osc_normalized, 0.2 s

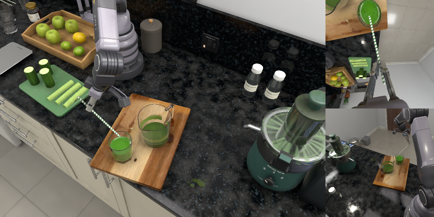R 421 263 275, 16 -40 -90, 94 34 1, 5. Camera 733 737 883, -53 -36 -76, -56 83 0

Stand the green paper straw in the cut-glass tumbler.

[-0.006, 0.008, -0.055, 0.000, 0.000, 0.000, 0.89]
